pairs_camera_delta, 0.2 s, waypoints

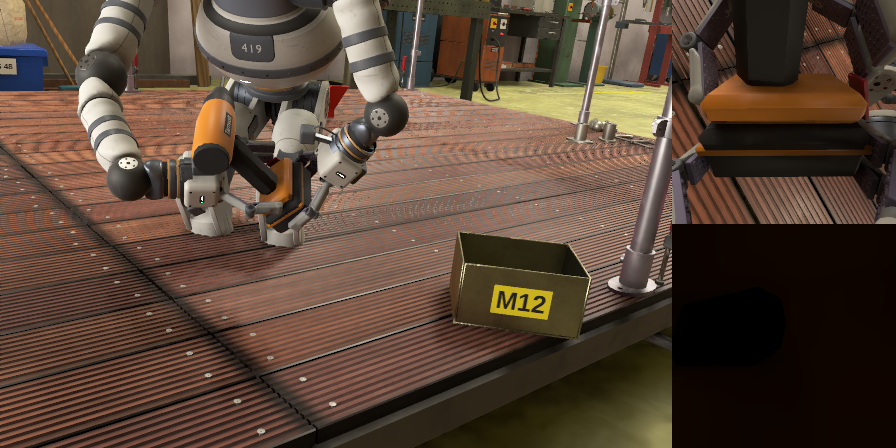R -102 -75 1084, 97 -2 26, 17 80 -57, 108. L -72 -39 1119, -65 56 51, -5 -70 71, 112. Camera 502, 9 -95 -31

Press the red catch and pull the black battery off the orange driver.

R: position x=-1 y=-5 z=-4 rotation rx=-0.5 ry=-0.8 rz=+0.9 grip=-15 | L: position x=+10 y=+5 z=+4 rotation rx=+0.8 ry=+1.6 rz=-3.0 grip=-10
